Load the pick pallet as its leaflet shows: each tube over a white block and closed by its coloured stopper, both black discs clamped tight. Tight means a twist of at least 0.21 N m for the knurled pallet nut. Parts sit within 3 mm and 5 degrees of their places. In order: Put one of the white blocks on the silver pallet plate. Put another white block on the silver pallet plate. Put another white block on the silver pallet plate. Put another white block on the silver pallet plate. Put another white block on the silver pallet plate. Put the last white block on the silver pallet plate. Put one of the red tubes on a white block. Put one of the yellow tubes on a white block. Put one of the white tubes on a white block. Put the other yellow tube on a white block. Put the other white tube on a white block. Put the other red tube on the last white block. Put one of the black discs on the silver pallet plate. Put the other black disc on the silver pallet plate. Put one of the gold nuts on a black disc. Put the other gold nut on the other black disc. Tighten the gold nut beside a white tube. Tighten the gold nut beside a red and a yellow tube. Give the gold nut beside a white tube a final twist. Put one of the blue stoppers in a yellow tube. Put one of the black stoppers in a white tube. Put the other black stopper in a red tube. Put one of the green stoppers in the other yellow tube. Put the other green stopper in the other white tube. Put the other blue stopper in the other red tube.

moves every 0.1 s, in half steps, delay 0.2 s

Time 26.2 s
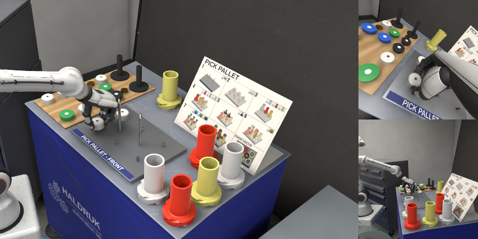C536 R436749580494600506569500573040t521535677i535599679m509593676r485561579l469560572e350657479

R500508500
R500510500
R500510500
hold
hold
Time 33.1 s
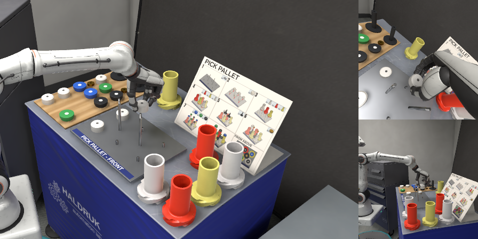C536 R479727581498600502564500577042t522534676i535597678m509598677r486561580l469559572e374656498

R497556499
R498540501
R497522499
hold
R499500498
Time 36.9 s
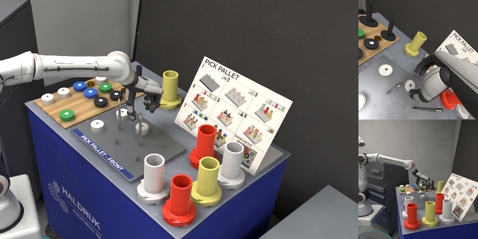C536 R478731583500600502567499575066t521522677i534610678m509610678r486558587l469556579e374656498

R460434564498490501500r500500503l500500502
R453452575501488502500r500500503l500500502
R449476583501488502500r500499502l501500502
R446490586500488500500
R445502587503486501500l501499501
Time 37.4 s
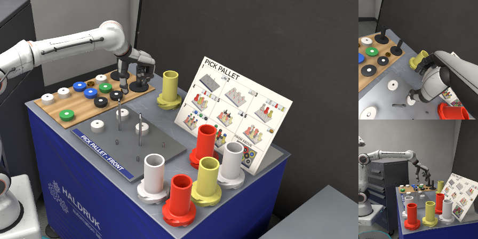C536 R466713602499600500558500582067t521522677i534610678m509610678r486557593l469556583e375657502

R445506587503486501500l500499501
R446510586503486501500
R445512587503486501500
R445512587503486501500
R446512584502486499500
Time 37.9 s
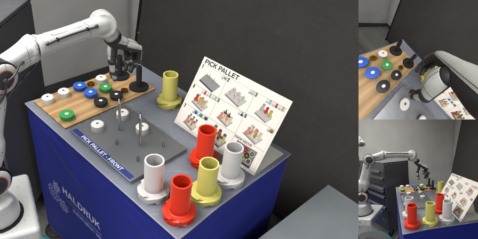C536 R453715624499600500548501588067t521522677i534610678m509610678r486557594l470555584e378659510

R446510584504488499500
R446510586504488500500
R448512585503488501500
R448516583503488501500
R448528583503488501500
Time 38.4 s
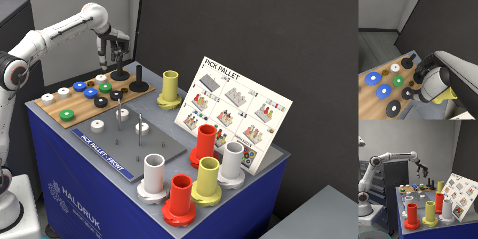C536 R436719651499600499535501594067t521522677i534610678m509610678r486557594l470555585e382665527

R453540575503488501500
R461560561504490500500
R472572545504492500500
R484570525503494501500
R492560512503494501500
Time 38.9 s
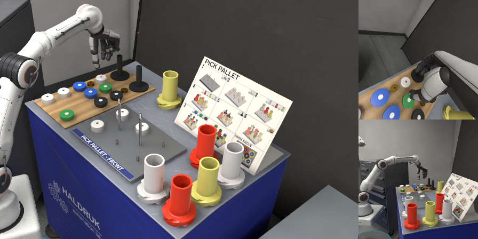C536 R425730669499600499526501597067t521522677i534610678m509610678r486557594l470555585e383672539

R498546501
R501530497
R501512497502500499500
hold
R499498496
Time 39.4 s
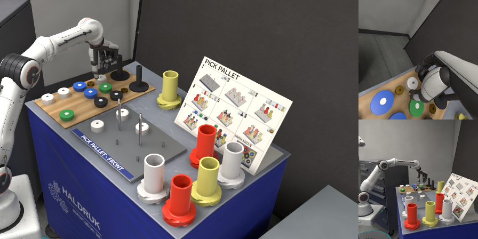C536 R423744672499600499523501597067t521522677i534610678m509610678r486557594l470555585e383675542

hold
R499500498t500503500i500497500m500497500
R501508497502500499500t500505500i500495500m500495500
R500520496t500505500i500495500
R500528496t500505500i500495500m500495500
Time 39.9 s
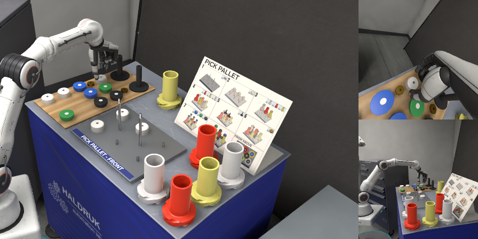C536 R423745672499600500523501597064t522523677i534609678m509609678r486557594l470555585e383674542

R499530498t500504500i500495500m500495500
R499524498t500504500i500495500m500495500
R499516498t500504500i500494500m500495500
Rt500505500i500494500m500495500
Rt499500500i500494500m500495500
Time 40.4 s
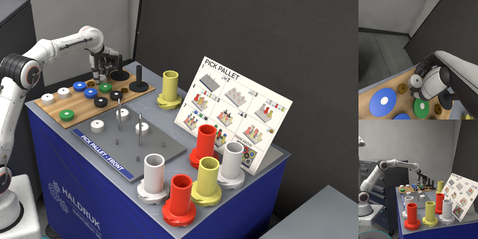C536 R424752672499600500523500597049t522530677i533600678m509601678r486557594l470555585e383675542

R499498496t500506499i500497499m500498499
Rt501520496i499492498m500494498r500501497l501501497
Rt503533491i498487496m500489495r500500496l501501496
Rt503534490i498484496m500486495r500500496
Rt503534490i498482495m500484494r500500496l501501496
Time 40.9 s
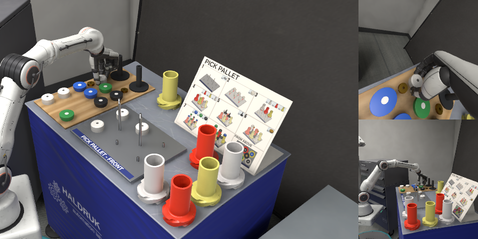C536 R424753672499600500523500597043t521533677i534597678m509597678r486557592l470556583e383675542

Rr500500496
Rr500501496l501501497
Rr500501496l500501497
hold
Rr499501496l500501497
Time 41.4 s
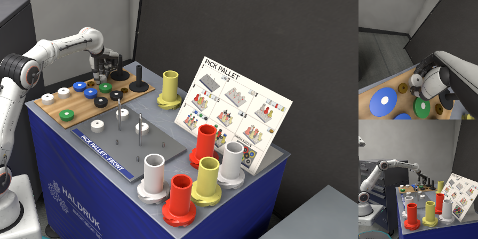C536 R424753672499600500523500597042t522534676i535597678m509597677r486557586l470557577e383675542

R499496498
Rm499484495r500501497l500501497
Rr500502498
hold
R499488496
